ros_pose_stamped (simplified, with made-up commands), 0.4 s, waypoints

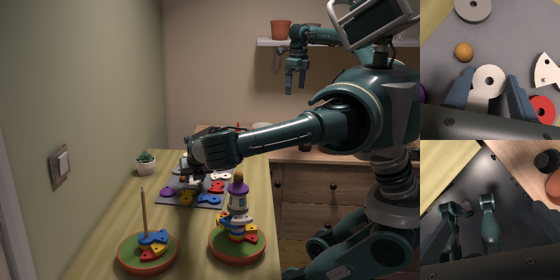R 361 -208 298, 0 0 -100, 0 -100 0, 110. L 531 213 34, 42 -40 -82, -69 -73 0, 43. Base. Camera -192 1098 649, 55 -74 -38, -81 -59 -1
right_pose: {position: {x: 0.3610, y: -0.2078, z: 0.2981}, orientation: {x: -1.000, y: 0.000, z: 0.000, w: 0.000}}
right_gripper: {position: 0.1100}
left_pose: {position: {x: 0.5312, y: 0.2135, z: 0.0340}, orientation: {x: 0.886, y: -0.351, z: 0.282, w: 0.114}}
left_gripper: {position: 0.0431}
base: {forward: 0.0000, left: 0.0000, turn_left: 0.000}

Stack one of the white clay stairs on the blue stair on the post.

right_pose: {position: {x: 0.3608, y: -0.2079, z: 0.2983}, orientation: {x: -1.000, y: 0.000, z: 0.000, w: 0.000}}
left_pose: {position: {x: 0.5261, y: 0.2680, z: 0.1296}, orientation: {x: 0.942, y: -0.147, z: 0.299, w: 0.049}}
left_gripper: {position: 0.0334}
base: {forward: -0.0001, left: 0.0000, turn_left: 0.000}
